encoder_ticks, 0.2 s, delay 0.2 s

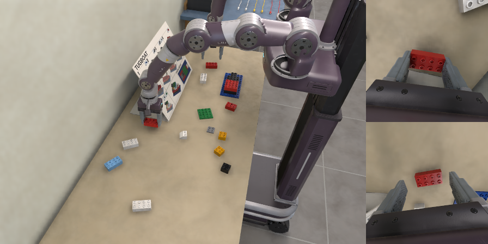R joints 18 56 33 83 1 9 -124, 407 -303 61, -1 0 -100, -97 -25 1, 86. L joints 7 87 1 57 0 35 -92, 560 247 40, 0 0 -100, 100 8 0, 62. Torso joints 828. Base. Camera 200 1094 954, 18 -68 -71, -96 -27 2
2257,2686,2419,2994,2055,2145,640,86,2124,3042,2059,2697,2045,2441,1002,62,828,0,0,2048

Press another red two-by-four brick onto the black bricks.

2257,2686,2419,2994,2055,2145,641,86,2095,2872,2124,2890,2044,2357,1194,51,828,0,0,2048
